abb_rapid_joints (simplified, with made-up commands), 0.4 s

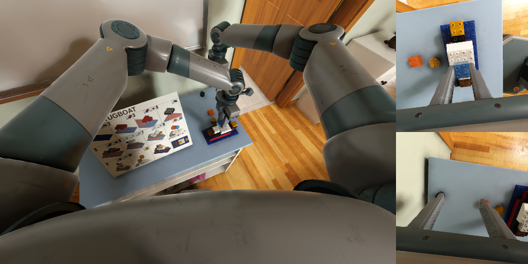R joints 86 20 -102 64 92 -76 117, 745 -157 147, 0 0 -100, -96 -29 0, 77. L joints 89 -9 -114 86 91 -66 22, 504 -163 110, 0 1 -100, -95 -30 0, 30. Torso joints 770. Base. Head -5 61. Camera 123 -8 717, 48 -4 -87, -9 -100 0
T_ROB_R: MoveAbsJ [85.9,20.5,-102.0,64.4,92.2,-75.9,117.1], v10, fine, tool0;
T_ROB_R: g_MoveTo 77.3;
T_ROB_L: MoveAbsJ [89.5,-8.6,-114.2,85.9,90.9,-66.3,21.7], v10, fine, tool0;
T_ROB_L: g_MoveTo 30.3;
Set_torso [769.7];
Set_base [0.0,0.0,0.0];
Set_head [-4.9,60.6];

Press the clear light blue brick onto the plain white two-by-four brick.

T_ROB_R: MoveAbsJ [85.9,20.4,-102.0,64.3,92.2,-76.0,117.0], v10, fine, tool0;
T_ROB_L: MoveAbsJ [88.0,-9.4,-114.8,84.4,89.7,-65.6,21.7], v40, fine, tool0;
T_ROB_L: g_MoveTo 20.3;
